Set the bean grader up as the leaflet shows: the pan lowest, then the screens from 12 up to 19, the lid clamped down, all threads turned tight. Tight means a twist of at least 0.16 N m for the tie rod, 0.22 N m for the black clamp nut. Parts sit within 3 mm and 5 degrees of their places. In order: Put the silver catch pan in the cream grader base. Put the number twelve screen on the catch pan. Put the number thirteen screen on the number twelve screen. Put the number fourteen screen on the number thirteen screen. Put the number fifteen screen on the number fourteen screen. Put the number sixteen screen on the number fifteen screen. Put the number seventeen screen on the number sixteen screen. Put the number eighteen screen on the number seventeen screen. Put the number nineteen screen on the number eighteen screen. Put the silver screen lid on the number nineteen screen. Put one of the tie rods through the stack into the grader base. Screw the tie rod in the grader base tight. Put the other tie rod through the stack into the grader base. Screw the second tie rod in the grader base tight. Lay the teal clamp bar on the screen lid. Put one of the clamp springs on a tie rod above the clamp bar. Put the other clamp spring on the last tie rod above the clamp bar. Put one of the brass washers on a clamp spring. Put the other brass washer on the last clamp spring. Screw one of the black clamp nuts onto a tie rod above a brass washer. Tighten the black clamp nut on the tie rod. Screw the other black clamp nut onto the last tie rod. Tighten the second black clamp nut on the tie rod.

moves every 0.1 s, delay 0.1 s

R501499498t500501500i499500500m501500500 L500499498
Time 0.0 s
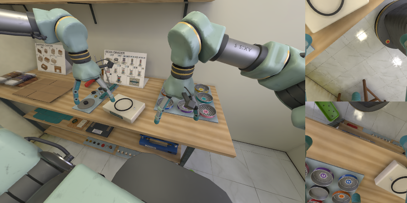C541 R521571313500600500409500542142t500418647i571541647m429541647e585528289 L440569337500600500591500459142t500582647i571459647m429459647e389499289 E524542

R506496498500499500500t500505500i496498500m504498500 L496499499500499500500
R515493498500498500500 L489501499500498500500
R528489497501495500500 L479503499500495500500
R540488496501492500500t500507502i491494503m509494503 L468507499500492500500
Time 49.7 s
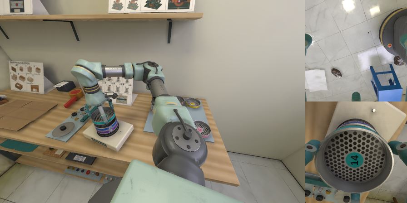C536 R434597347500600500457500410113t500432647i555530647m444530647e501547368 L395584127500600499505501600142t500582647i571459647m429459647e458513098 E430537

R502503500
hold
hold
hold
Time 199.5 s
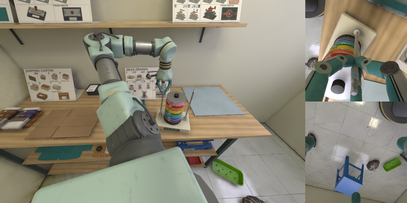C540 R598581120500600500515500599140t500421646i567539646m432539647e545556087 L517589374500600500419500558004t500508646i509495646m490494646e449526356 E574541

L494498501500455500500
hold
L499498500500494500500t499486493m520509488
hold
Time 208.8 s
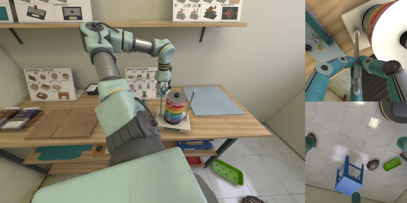C540 R598580120500600500515500599140t500421646i567539646m432539647e546555087 L515591375500600500596500473004t500511646i507495646m491495646e450517353 E574541

L500498498500569500500i481518483e501497500
L500498498499569500500
L500498498499568500500
L499498498500568500500
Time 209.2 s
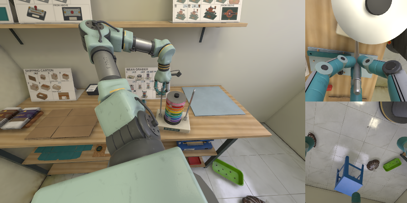C540 R598581120500600500515500599140t500421646i567539646m432539647e545556087 L515592375500600500551500414003t500511646i507495646m491495646e450516353 E574541

L499498497500568500500
L499498498500569500500e501499499
L499498498500565500500
L498498498500545500500
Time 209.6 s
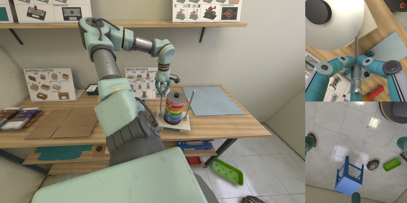C540 R598580120500600500515500599140t500421646i567539646m432539647e545555087 L515591375500600500460500409003t500511646i507495646m491495646e451514352 E574541

hold
Li481518483m522514484
hold
hold
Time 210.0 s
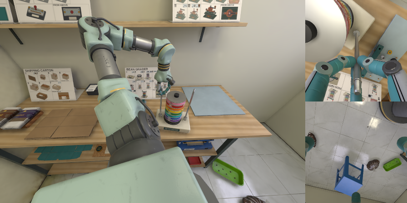C540 R598580120500600500515500599140t500421646i567539646m432539647e545555087 L515591375500600500443500418003t500511646i507495646m491495646e451514352 E574541

L498498499500492500500t500490495i490510492m512507493
L498498499500482500500t500499500i499500500m501500500
L498498499500462500500t500502500i501499500m499499500
L499499499500446500500t500503500i502499500m497499500
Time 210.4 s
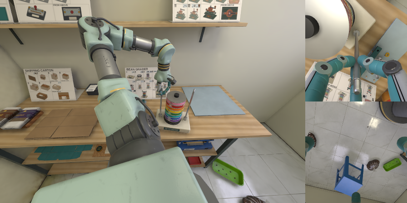C540 R598580120500600500515500599140t500421646i567539646m432539647e545555087 L515591375500600500461500408007t500512647i509494647m491493647e451514352 E574541

L499499499500435500500t500504499i502499499m496500499e500505503
L499499499500432500500i502499499m496499499
L499499500500431500500i502499499
L499499500500431500500m499499500
